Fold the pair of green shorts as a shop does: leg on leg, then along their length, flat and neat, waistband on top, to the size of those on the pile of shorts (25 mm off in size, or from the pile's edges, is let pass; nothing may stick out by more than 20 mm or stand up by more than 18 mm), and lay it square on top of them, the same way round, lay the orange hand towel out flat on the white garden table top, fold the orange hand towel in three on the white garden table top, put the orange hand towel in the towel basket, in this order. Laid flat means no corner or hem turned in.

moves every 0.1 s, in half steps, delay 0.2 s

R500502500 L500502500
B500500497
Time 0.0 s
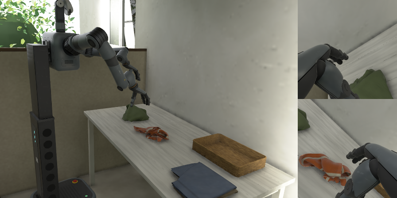C515 R485613649500600500579499561096t517487622i529606624m506607625r482607621e428504581 L469590746500600500421500439096t517513622i529394624m506393625r482393621e371538776

B500500488
B500500476
R500502496 B500500463
L501500494 B500500453
B500500445
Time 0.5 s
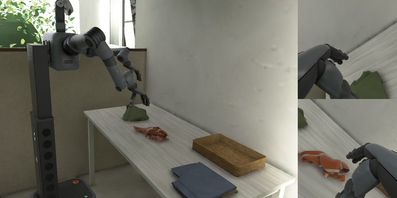C515 R484613642500600500582499557096t517487622i529606623m506607625r482607621e425504578 L472590741500600500418500442096t517513622i529394624m506393625r482393621e374538775

B500500438
R498502498 B500500431
L498502500 B500500426
B500500424
B500500423
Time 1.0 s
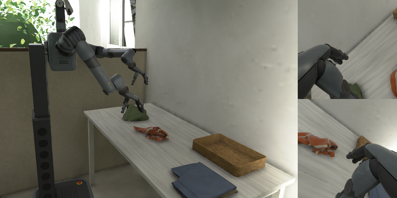C515 R473613608500600500593499537096t517487622i529606623m506607625r482607621e403504561 L485590707500600500407500463096t517513622i529394624m506393625r482393621e396538764

B500500424
B500500427
B500500431
B500500437
B500500445
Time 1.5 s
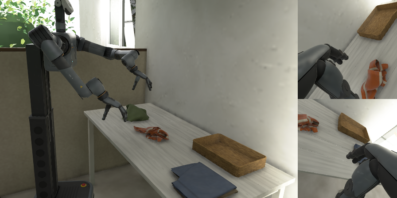C515 R450613572501600500600499509096t517487622i529606623m506607625r482607621e369504547 L489590663500600500400500491096t517513622i529394624m506393625r482393621e420538743

R500500502 B500500454
B500500464
R502500504 L500502504 B500500474
B500500486
R502502504 L503502506 B503500496
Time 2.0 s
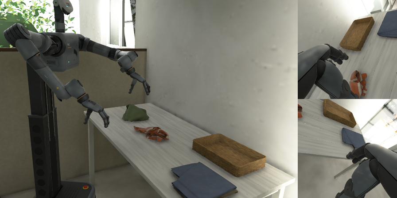C515 R430613553501600500600499491096t517487622i529606623m506607625r482607621e343504543 L485590635500600500400500509096t517513622i529394624m506393625r482393621e433538725

R502502504 B514500501
B528500502
B541500501
B549500500
B550500500
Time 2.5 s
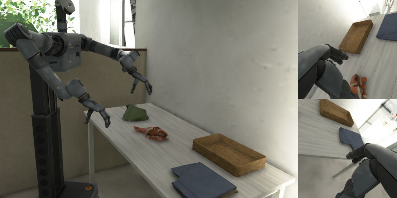C515 R435612552502600500599498489096t517487622i529606623m506607625r482607621e346505542 L491589633501600500401501510096t517513622i529394624m506393625r482393621e441538722

B545500500
B535500500
B520500499
B506500502
B499500510
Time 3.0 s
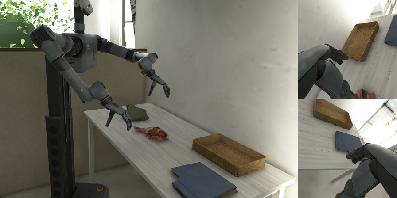C515 R462614548500600500599500489096t517487622i529606623m506607625r482607621e371504539 L518591630499600500401499510096t517513622i529394623m506393625r482393621e465538720

B498500524
L500502504 B499500539
R510504503 B500500551
R513504505 B501500560
L505504506 B501500566
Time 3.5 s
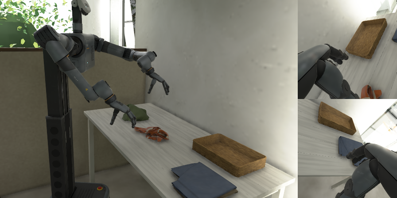C515 R469613556501600500600499497096t517487622i529606623m506607625r482607621e380505540 L518589642501600501400501502096t517513622i529394623m506393625r482393621e463538725

B500500571
B500500574
R494500501 B500500575
R500502502 B500500573
B500500568
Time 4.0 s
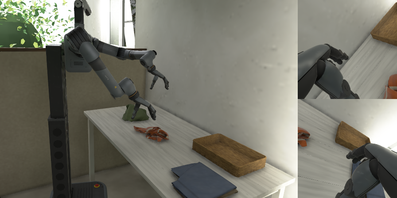C515 R495613587501600500597499524096t517487622i529606623m506607625r482607621e412505547 L520590683500600500403500476096t517513622i529394623m506393625r482393621e445538748

B500500561
B500500552
R496500496 B500500542
B500500530
L500500496 B500500517
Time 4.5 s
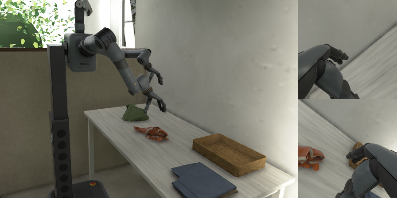C515 R511613620500600500589500546096t517487622i529606623m506607625r482607621e441505561 L512590718500600500411500454096t517513622i529394623m506393625r482393621e423538764

R502504496 L501502494
R502504496
L502502498
hold
hold
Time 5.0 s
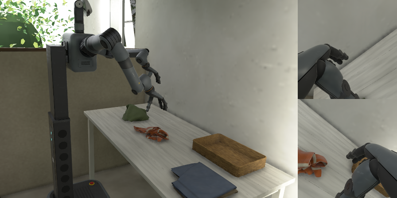C515 R513613625500600500587500550096t517487622i529606623m506607625r482607621e447504566 L510590724500600500413500450096t517513622i529394623m506393625r482393621e417538767

hold
hold
hold
hold
L500502498
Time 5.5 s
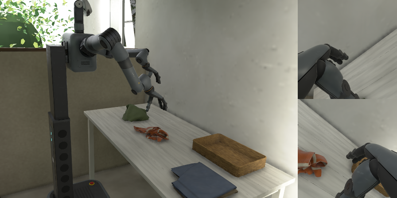C515 R513613625500600500587499550096t517487622i529606623m506607625r482607621e447505566 L510590724500600500413500450096t517513622i529394623m506393625r482393621e417538767

L498502496496498500500
L493504493488498501500
L491506487482496500500e493498511
L490506479478494500500e493496511
L487504473470492501500e491502511
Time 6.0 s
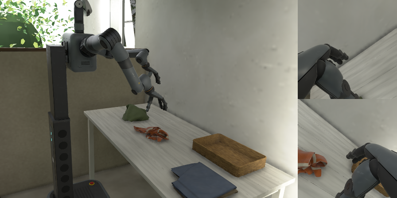C515 R513613625500600500587499550096t517487622i529606623m506607625r482607621e447505566 L509590722500600494414497449096t517513622i529394623m506393625r482393621e416539767

L485502469464490503500e485504515
L483498465458488504500e486502517
L481494464452484504500e482502520
L478486462446480507500e478504522
L480476462441476510500e478504522
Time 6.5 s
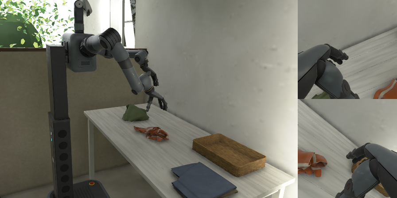C515 R513613625501600500587499550096t517487622i529606623m506607625r482607621e447504566 L505590713501593463420478445096t517513622i529394623m506393625r482393621e414539771

L482468461437472512500e476504522
L485458467431466515500e472504525
L488448475427462517500e468502527
L493440487426460521500e468500527
L500432498420456526500e466504525
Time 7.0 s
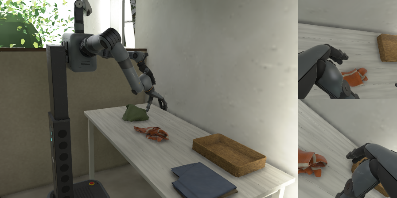C515 R513613625500600500587499550096t517487622i529606623m506607625r482607621e447505566 L501580701510556418439438450096t517513622i529394623m506393625r482393621e407540777

L507428513418452530500e464504525
L515426533415448534500e460502526
L521430552413446538500e456502526
L525436570411444540500e458502524
L531446590412442544500e458500522
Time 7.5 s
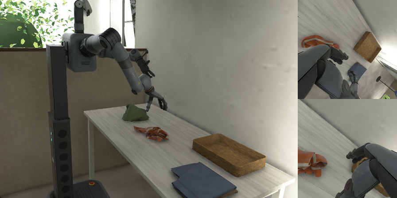C515 R513613625500600500587499550096t517487622i529606623m506607625r482607621e447505566 L504558704547493412476403495096t517513622i529394623m506393625r482393621e398540784

L532456605412440544500e460500520
L534470621410438545500e459500518
L533484634410438543500e461500516
L528498644410436543500e463494516
L518514647412436542500
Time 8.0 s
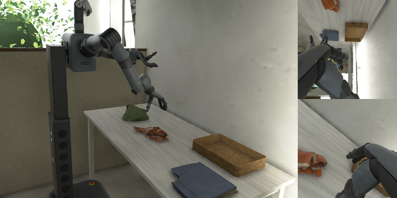C515 R513613625500600500587499550096t517487622i529606623m506607625r482607621e447505566 L514544735592470474495426568096t517513622i529394623m506393625r482393621e387539790

L506532644415438540500
L493546637417438540500
L480558630419438540500e471494509
L471564615423440537500
L461570600427444537500
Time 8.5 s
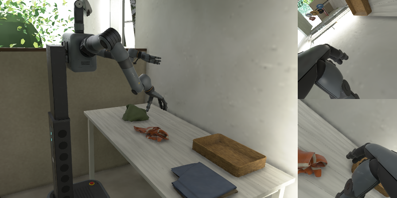C515 R513613625500600500587499550096t517487622i529606623m506607625r482607621e447504566 L516552777590517541460491591096t517513622i529394623m506393625r482393621e378537794

L458566586433444534500e480494506
L454562569437448532500e484500503
L451562555441452532500e486498503
L451556539446456529500e490494503
L450550525450460529500e492494503
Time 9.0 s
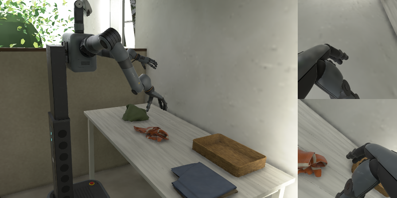C515 R513613625501600500587499550096t517487622i529606623m506607625r482607621e447504566 L503573802549573548417522552096t517513622i529394623m506393625r482393621e371535795

L451544515456466526500e492494503
L454540506460470524500e492494503
L460532500464474521500e492500501
L464526497470478521500e494498501
L469522495475482516500
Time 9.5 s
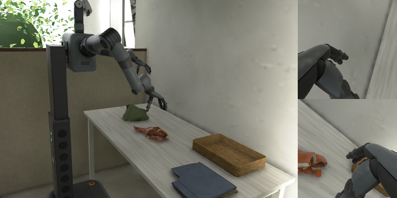C515 R513613625500600500587499550096t517487622i529606623m506607625r482607621e447504566 L488586806515597520402513512096t517513622i529394623m506393625r482393621e368533796

L475516494479486514500
L481512494485490509500
L490506497491494507500
L494504499
hold
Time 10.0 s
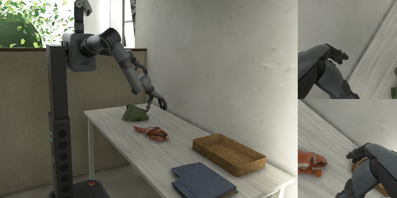C515 R513613625500600500587499550096t517487622i529606623m506607625r482607621e447505566 L481591804501600501400501496096t517513622i529394623m506393625r482393621e367533796

L500502500500498500500
hold
hold
R500504500 L500504500
R500512500e500510500 L500512500e500510500
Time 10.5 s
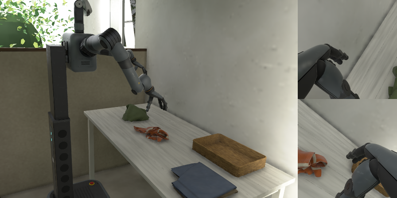C515 R513613625500600500587499550096t517487622i529606623m506607625r482607621e447505566 L480591804500600500400500495096t517513622i529394623m506393625r482393621e367533796

R500524500e500520502 L500524500e500522500
R500536500e500534502 L500536500e500534500
R500546502e500548498 L500546500e500542500
R500556502e499560494 L500556500e500548498
R502548500e500550496 L500548500e500542500
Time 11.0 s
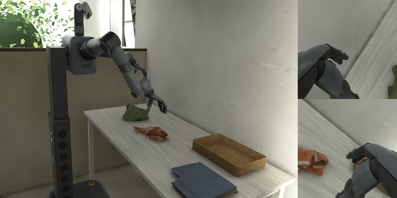C515 R513619625500600500587499550096t517487622i529606623m506607625r482607621e447509566 L480597804500600500400500495096t517513622i529394623m506393625r482393621e367537796

R502542500e500540500 L500540500e500538500
R498540498e500538502 L498540500e500540500
R498540500e500540500 L498542500e500540500
R500540500e500538500 L500538500e500538500
R502542502e500540500 L500542500e500538500
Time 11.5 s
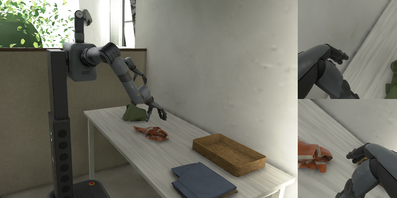C515 R513631625500600500587499550096t517487622i529606623m506607625r482607621e447522565 L480609803500600500400500495096t517513622i529394623m506393625r482393621e367549796

R500544500e500540500 L500542500e500540500
R500542500e500540500 L500542500e500540500
R500540500e500538500 L500540500e500540500
R500538500e500538500 L500540500e500540500
R500538500e500536500 L500538500e500538500
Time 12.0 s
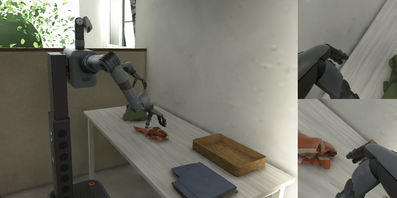C515 R513643625500600500587499550096t517487622i529606623m506607625r482607621e447534565 L480620803500600500400500495096t517513622i529394623m506393625r482393621e367560796

R498534500e500530502 L500534500e500536500
R500524500e503516506 L500522500e498528502
hold
L500502500
hold
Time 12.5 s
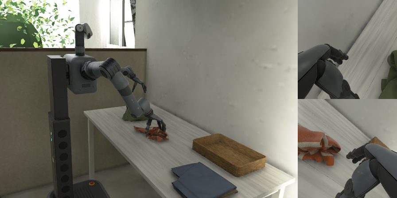C515 R513651625500600500587499550096t517487622i529606623m506607625r482607621e447542565 L480628804500600500400500495096t517513622i529394623m506393625r482393621e367570796

hold
hold
R507500515
R515500531500498500500
R518498541500496500500
